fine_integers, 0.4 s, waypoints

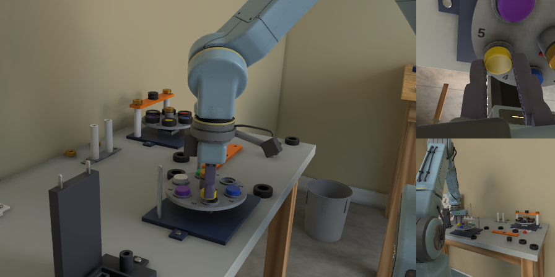R 473 301 72, 0 0 -100, 41 -91 0, 23. Base. Camera 224 867 367, 39 -86 -32, -90 -43 5
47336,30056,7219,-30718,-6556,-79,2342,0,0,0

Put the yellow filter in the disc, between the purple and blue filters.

47242,29892,6406,-30719,-6558,-76,1872,-12,-4,0
